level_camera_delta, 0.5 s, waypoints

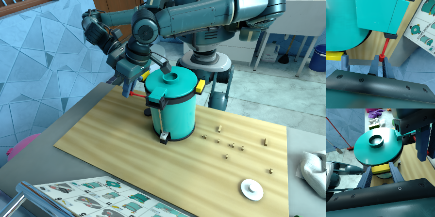R -103 334 536, 72 61 -33, -43 1 -90, 47. L -141 328 424, -41 91 1, -41 -18 -89, 12. Base. Camera 583, -6 70 72, 100 9 0

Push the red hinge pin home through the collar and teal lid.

R500500500500500500490 L509500495500500500488 B500500500
